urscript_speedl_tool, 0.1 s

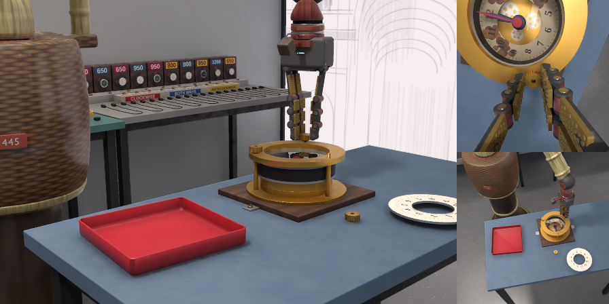R 151 219 1110, 1 100 1, -83 0 55, 22. Camera 334, 0 23 97, 100 1 0

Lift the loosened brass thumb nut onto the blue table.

speedl(in_tool([-0.002, -0.001, -0.005, -0.01, 0.04, -1.03]), a=5)
rq_move(228)
